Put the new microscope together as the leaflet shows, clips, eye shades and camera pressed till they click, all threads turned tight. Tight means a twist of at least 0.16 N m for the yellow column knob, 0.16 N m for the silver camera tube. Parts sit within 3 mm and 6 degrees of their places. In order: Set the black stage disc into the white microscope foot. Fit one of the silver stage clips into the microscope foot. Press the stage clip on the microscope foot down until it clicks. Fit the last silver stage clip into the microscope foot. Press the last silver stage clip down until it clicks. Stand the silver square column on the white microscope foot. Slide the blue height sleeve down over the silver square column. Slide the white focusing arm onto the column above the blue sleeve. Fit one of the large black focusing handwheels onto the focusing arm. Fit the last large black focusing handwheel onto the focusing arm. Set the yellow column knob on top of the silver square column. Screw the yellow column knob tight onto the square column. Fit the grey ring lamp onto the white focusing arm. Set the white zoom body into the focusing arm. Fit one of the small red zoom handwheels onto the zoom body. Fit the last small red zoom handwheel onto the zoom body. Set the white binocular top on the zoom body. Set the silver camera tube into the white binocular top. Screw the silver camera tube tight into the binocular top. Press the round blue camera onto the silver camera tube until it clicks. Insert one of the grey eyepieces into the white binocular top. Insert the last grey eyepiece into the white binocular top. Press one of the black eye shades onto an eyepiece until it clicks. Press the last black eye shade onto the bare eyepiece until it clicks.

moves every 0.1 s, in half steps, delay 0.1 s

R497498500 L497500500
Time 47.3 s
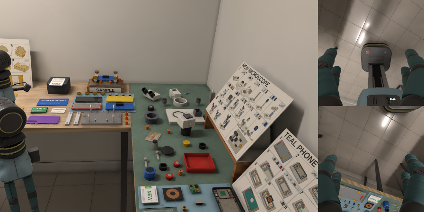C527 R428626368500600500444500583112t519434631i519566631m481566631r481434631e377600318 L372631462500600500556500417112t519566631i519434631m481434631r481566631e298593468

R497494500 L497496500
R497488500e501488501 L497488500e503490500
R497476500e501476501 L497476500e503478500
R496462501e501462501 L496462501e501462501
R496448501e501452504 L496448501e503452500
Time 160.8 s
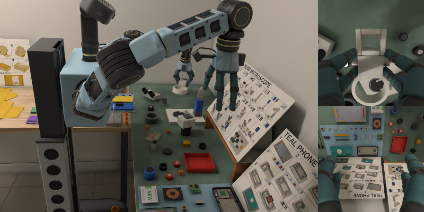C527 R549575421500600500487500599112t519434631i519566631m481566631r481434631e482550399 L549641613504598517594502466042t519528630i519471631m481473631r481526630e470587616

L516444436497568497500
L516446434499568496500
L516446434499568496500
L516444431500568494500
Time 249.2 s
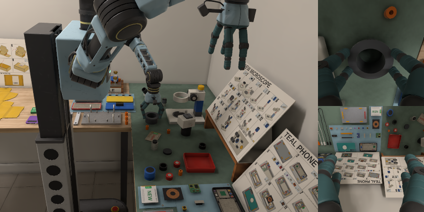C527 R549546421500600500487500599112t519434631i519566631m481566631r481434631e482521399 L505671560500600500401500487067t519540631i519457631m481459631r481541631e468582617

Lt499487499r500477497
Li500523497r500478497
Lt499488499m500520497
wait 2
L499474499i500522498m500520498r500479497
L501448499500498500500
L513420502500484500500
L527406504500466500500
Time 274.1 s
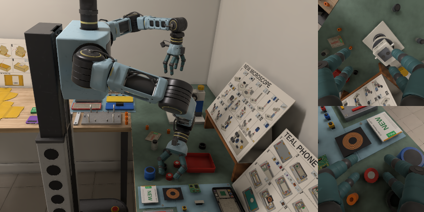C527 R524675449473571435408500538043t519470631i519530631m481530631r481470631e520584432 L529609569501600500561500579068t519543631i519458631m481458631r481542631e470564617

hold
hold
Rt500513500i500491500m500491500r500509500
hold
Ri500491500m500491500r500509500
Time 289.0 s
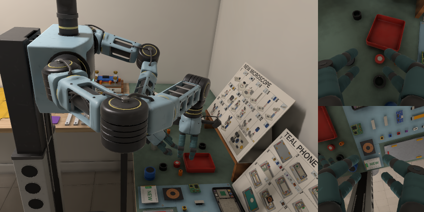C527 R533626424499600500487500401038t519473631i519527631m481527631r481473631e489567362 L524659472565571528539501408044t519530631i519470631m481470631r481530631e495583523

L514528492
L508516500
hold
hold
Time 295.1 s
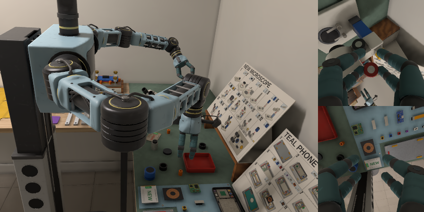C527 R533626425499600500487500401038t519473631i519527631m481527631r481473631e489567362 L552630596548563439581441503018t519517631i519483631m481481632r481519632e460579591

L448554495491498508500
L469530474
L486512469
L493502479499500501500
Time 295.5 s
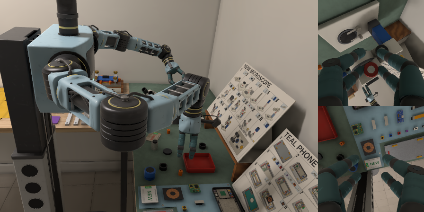C527 R533626425499600500487500401038t519473631i519527631m481527631r481473631e489567362 L542640597546561435584446508018t519517631i519483631m481481632r481519632e456583592

hold
hold
hold
hold
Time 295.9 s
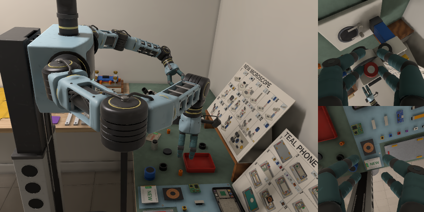C527 R533626425499600500487500401038t519473631i519527631m481527631r481473631e489567362 L541641595545561435584447509018t519517631i519483631m481481632r481519632e454583593

hold
hold
L499496496
hold
hold
L497498497
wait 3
L496500493
L494502489499500501500
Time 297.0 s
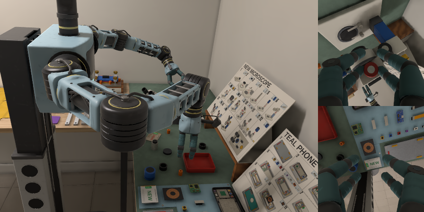C527 R533626425499600500487500401038t519473631i519527631m481527631r481473631e489567362 L541640595545561435584447509018t519517631i519483631m481481632r481519632e454583593

L494504486
L494502486
L497500486
L497498486499500499500
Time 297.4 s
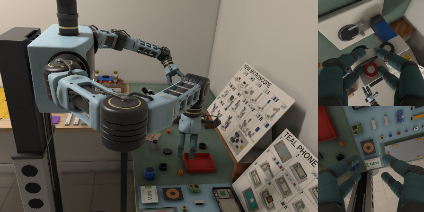C527 R533626425499600500487500401038t519473631i519527631m481527631r481473631e489567362 L541641593545561435584447509018t519517631i519483631m481481632r481519632e453583593

L499498487
L499498487
L499498487
L499498484
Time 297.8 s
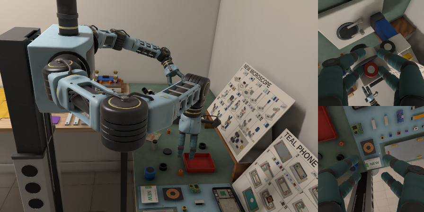C527 R533626425499600500487500401038t519473631i519527631m481527631r481473631e489567362 L541641591545560434584447510018t519517631i519483631m481481632r481519632e452582594

L499498484
L499498484
L499498484
L499498484
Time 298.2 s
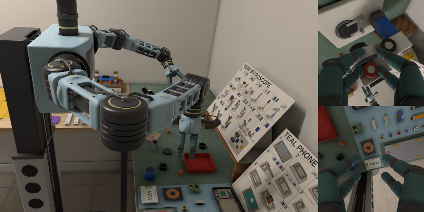C527 R533626425499600500487500401038t519473631i519527631m481527631r481473631e489567362 L541641589545560434584447510018t519517631i519483631m481481632r481519632e451582594

L499498487
L499498487
L499498487
L499498487
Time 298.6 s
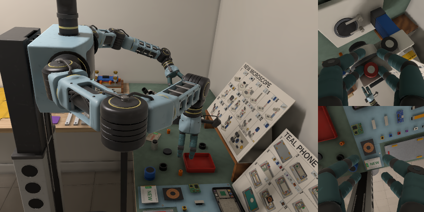C527 R533626425499600500487500401038t519473631i519527631m481527631r481473631e489567362 L541641587546560434584447510018t519517631i519483631m481481632r481519632e450582594

hold
L497498497
L499498499m500502498r500496498
Lm500504497r500494497
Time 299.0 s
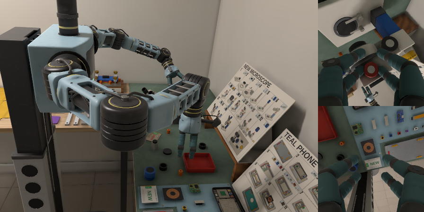C527 R533626425499600500487500401038t519473631i519527631m481527631r481473631e489567362 L541641587546560434584447510018t519517631i519483631m481481632r481519632e449582595

Lm500506497r500492496
Lm500509496r500489496
L497498497m500512496r500487496
Lr500488497
Lm500506499r500494499
Lm500499500r500501500
Lt500503500i500497500m500497500r500503500
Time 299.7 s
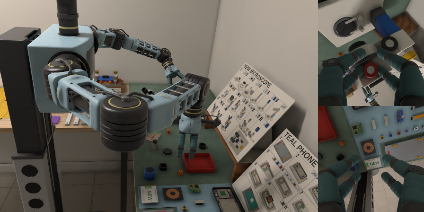C527 R533626425499600500487500401038t519473631i519527631m481527631r481473631e489567362 L542641587545560434584447510018t519517631i519483631m481480631r481519631e450582595

Lt500505500i500495500m500495500r500505500
Lt500509500i500490500m500491500r500509500
Lm500495500r500509500
Lt500505500r500509500
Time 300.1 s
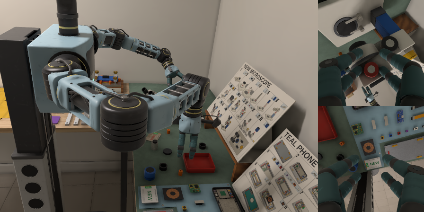C527 R533626425499600500487500401038t519473631i519527631m481527631r481473631e489567362 L541641587545560434584447510030t519523631i519477631m481474631r481524631e450582595

Lr500507499
hold
hold
Lr500497500
Lr500495501
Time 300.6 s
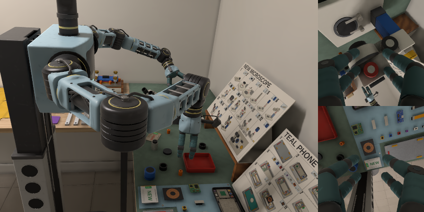C527 R533626425499600500487500401038t519473631i519527631m481527631r481473631e489567362 L541641587545560434584447509038t519527631i519473631m481473631r481533630e450582595

hold
hold
L487486513t500508500i500492500m500493500r500506500
L477472528t500520500i500481500m500481500r500521499
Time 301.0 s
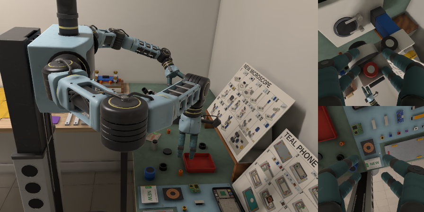C527 R533626425499600500487500401038t519473631i519527631m481527631r481473631e489567362 L541641587545560434584447510038t519527631i519473631m481473631r481529631e450582595

L464466546507502501500t500530500i500470500m500470500r500532499
L456472558516506502500t500531500i500468500m500468500r500532500
L443492570531514503500
L431512581548522506500m500487499r500511499
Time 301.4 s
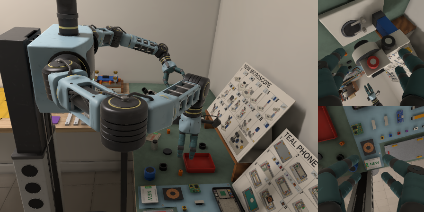C527 R533626425499600500487500401038t519473631i519527631m481527631r481473631e489567362 L536637594544563436585447506100t519559632i519443632m481443632r481559632e447580596

L424526586562532509500
L423532587571538512500
L426534584573542515500
L427534583572546519500
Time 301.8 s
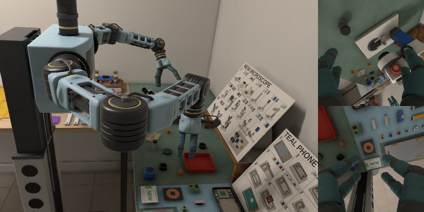C527 R533626425499600500487500401038t519473631i519527631m481527631r481473631e489567362 L524641608531583454585454475112t519565631i519435631m481435631r481565631e442576597

L426536584571548523500
L426538587566550527500
L426538584558546527500
L433538577546538524500
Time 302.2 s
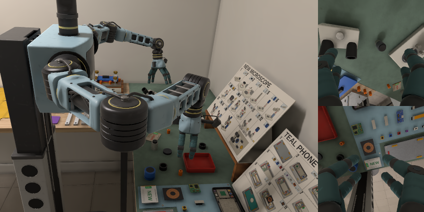C527 R533626425499600500487500401038t519473631i519527631m481527631r481473631e489567362 L512648622511598483578480441112t519565631i519435631m481435631r481566631e439575598

L450542558532526516500
L467544535521514510500
L483534517
L491520506
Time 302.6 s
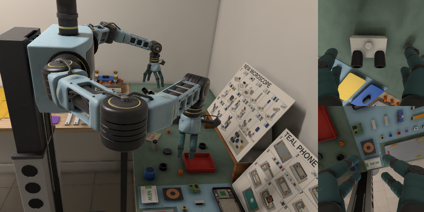C527 R533626425499600500487500401038t519473631i519527631m481527631r481473631e489567362 L504655632501600499570499428112t519565631i519435631m481435631r481566631e439575598

L497506500501502501500
hold
hold
hold
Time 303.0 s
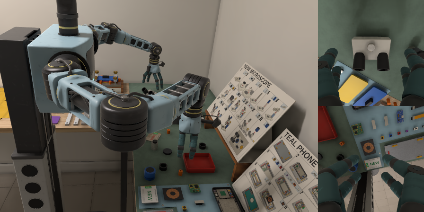C527 R533626425499600500487500401038t519473631i519527631m481527631r481473631e489567362 L504657632500600500569500428112t519565631i519435631m481435631r481566631e439576598

L497524497
L496548496
L496566496
L497568497
L499560499
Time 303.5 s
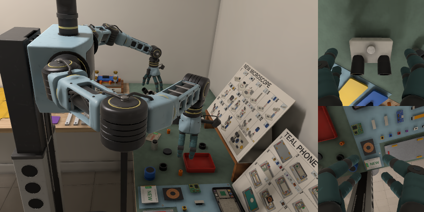C527 R533626425499600500487500401038t519473631i519527631m481527631r481473631e489567362 L503663632500600500569500428112t519565631i519435631m481435631r481566631e442578597

L499548499
L497536497
L497526497
hold
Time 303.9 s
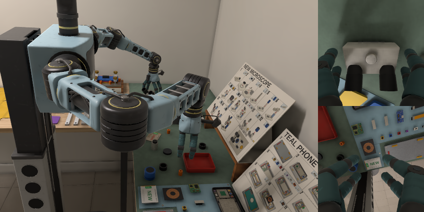C527 R533626425499600500487500401038t519473631i519527631m481527631r481473631e489567362 L503672632500600500569500428112t519565631i519435631m481435631r481566631e445582596

L499506499
hold
hold
hold
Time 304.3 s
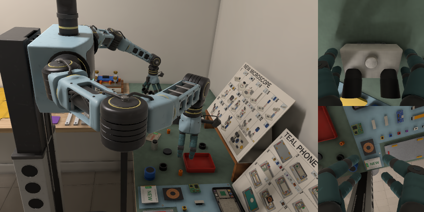C527 R533626425499600500487500401038t519473631i519527631m481527631r481473631e489567362 L503674632500600500569500428112t519565631i519435631m481435631r481566631e446583596

Lt500489500i500512500m500512500r500487501
hold
Lt500489499m500511499r500488500
Lt500496500i500503500m500503500r500497500
Lt500493501i500513502m500513502r500487502
Lt500483502i500529502m500529502r500471502
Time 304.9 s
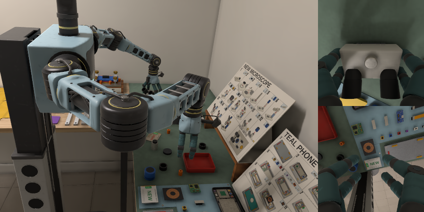C527 R533626425499600500487500401038t519473631i519527631m481527631r481473631e489567362 L503674632500600500569500428092t519554631i519446632m481446631r481554632e446583595

Lt500475501i500541499m500540499r500460499
Lt500475501i500539498
hold
Li500538498
Lr500461498
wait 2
L499476499
L500452494
L509428483501504499500
L519412465501508499500
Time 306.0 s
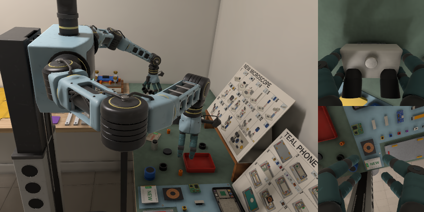C527 R533626425499600500487500401038t519473631i519527631m481527631r481473631e489567362 L503672632500600500569500428090t519553632i519447632m481447632r481553632e445582596

L533400439500516497500
L545392420499522499500
L555386407499528499500e499468504
L559384400500534497500
